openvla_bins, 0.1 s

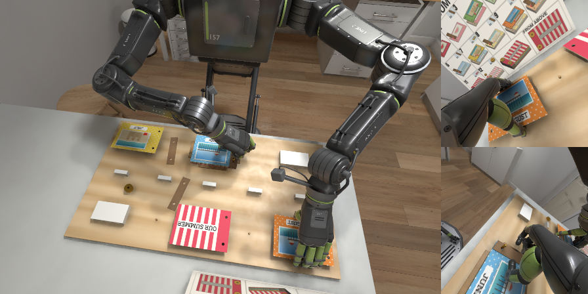R 47 11 711, -2 49 87, 99 13 -5, 21, tips 16 22 107, 17 72 108, 6 44 67, -10 42 59, -22 40 54. L 199 230 578, -2 53 85, 10 -84 53, 96, tips 9 2 125, 22 -116 120, 4 -113 124, -14 -116 119, -28 -112 96. Base. Camera 636, 2 -54 -84

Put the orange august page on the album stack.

128 124 121 128 128 128 59 128 128 128 128 128 128 128 128 129 128 129 128 128 128 128 128 128 128 128 128 128 229 128 128 128 128 128 128 128 128 128 128 128 128 128 128 128 128 128 128
